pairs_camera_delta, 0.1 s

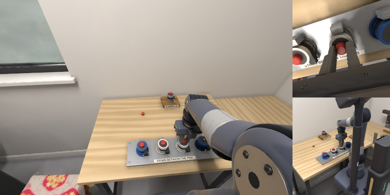R 179 200 566, 0 79 62, 100 -6 7, 21. Base. Camera 584, 0 -79 -62

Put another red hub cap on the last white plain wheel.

position x=+0 y=+2 z=+2 grip=+15
